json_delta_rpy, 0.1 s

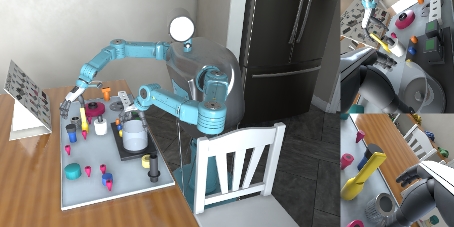R 676 -138 86, 10 5 -99, 89 43 12, 89, tips 15 -5 124, 22 98 125, 4 99 125. L 450 149 125, -1 -2 -100, -58 81 -1, 96, tips 15 16 121, 22 -107 124, 4 -106 125. Base. Camera 728 1234 804, -33 -81 -49, -92 38 0

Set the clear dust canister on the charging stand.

{"left": {"thumb": {"thumb_x": 0.1, "thumb_y": 1.1, "thumb_z": -0.1}, "index": {"index_x": 0.1, "index_y": -1.4, "index_z": -0.6}, "middle": {"middle_x": -0.1, "middle_y": -1.2, "middle_z": -0.3}}}
